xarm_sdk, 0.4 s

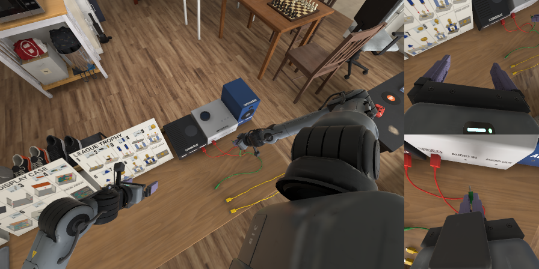R 206 -499 68, 42 -9 -91, -21 -98 0, 9. L 443 -33 337, 11 -42 -90, -92 -39 7, 94. Base. Camera 191 -54 980, 22 -39 -90, -87 -50 0
right.set_servo_cartesian([205.7, -499.5, 68.5, -179.8, -25.1, -12.1])
right.set_gripper_position(85)
left.set_servo_cartesian([442.9, -32.6, 337.0, 175.5, -25.1, -65.4])
left.set_gripper_position(850)
base.move(0.0, 0.0, 0.0)

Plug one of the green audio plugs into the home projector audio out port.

right.set_servo_cartesian([212.1, -549.4, 54.7, -179.7, -25.0, -28.3])
right.set_gripper_position(0)
left.set_servo_cartesian([442.8, -32.7, 337.0, 175.6, -25.1, -65.4])
base.move(0.2, -0.1, 0.0)
